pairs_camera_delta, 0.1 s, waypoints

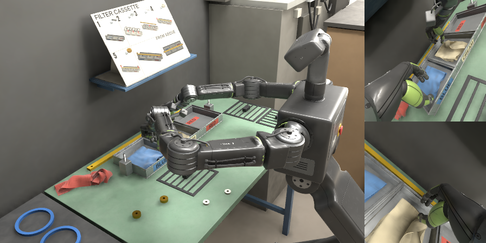R -81 13 1735, -8 83 54, -85 -34 40, 25, tips 15 26 124, 24 66 126, 6 66 126, -10 40 66, -22 39 60. L -106 88 1491, 2 84 54, 40 49 -77, 39, tips 15 -20 124, 23 -74 125, 6 -74 125, -10 -40 66, -21 -39 60. Base. Camera 915, -5 -88 -48

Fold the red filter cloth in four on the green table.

R: position x=+4 y=-7 z=-7 rotation rx=+0.1 ry=+2.4 rz=+0.9 grip=-1 thumb thumb_x=+0 thumb_y=+1 thumb_z=+0 index index_x=+0 index_y=-1 index_z=+0 middle middle_x=+0 middle_y=+0 middle_z=+0 ring ring_x=+0 ring_y=+0 ring_z=+0 little little_x=+0 little_y=+0 little_z=+0 | L: position x=-1 y=+0 z=+0 rotation rx=+0.0 ry=-0.1 rz=+0.2 grip=-1 thumb thumb_x=+0 thumb_y=+0 thumb_z=+0 index index_x=+0 index_y=+0 index_z=+0 middle middle_x=+0 middle_y=+0 middle_z=+0 ring ring_x=+0 ring_y=+0 ring_z=+0 little little_x=+0 little_y=+0 little_z=-1 | base forward=+0 left=+1 turn_left=+0.0
